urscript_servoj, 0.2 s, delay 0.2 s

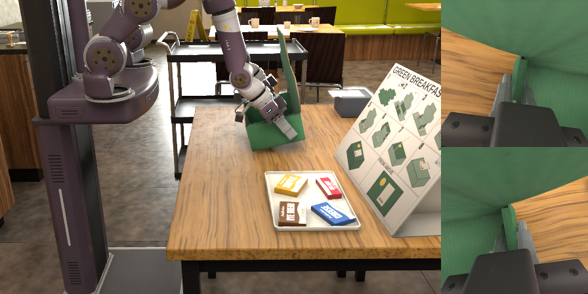R joints -11 39 20 105 18 -25 -8, 561 -124 58, 64 -1 -77, 0 -100 1, 13. L joints -11 30 36 95 20 -22 -10, 560 117 59, 64 0 -77, 0 -100 0, 13. Torso joints 683. Base. Camera 383 -1352 520, -2 92 -38, 100 2 -2
servoj([-0.1871, 0.6806, 0.3488, 1.8353, 0.3081, -0.4322, -0.1447]) # right
rq_move(219) # right
servoj([-0.1982, 0.5271, 0.6280, 1.6502, 0.3529, -0.3767, -0.1824]) # left
rq_move(219) # left
set_torso([0.683])
set_base([0.000, 0.000, 0.0000])

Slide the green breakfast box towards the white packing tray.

servoj([-0.1850, 0.6739, 0.3616, 1.8497, 0.2993, -0.4694, -0.1426]) # right
rq_move(255) # right
servoj([-0.1966, 0.5181, 0.6395, 1.6634, 0.3573, -0.4108, -0.1804]) # left
rq_move(255) # left
set_base([0.050, -0.017, 0.0003])
